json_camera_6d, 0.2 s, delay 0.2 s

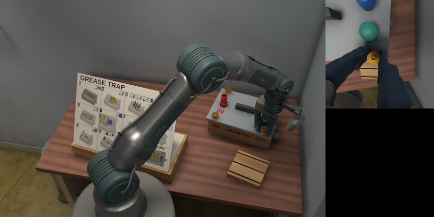R 404 87 1359, 6 69 72, 73 46 -51, 27. Base. Camera 1197, -6 -69 -72
{"arm": {"position": [0.404, 0.087, 1.359], "rotation": [0.682, -0.558, 0.473, 0.729, 0.462, -0.506], "gripper": 0.027}, "base": [0.000, 0.000, 0.000]}

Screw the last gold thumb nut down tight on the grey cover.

{"arm": {"position": [0.406, 0.088, 1.357], "rotation": [0.698, -0.547, 0.462, 0.713, 0.474, -0.517], "gripper": 0.037}, "base": [0.000, 0.000, 0.000]}
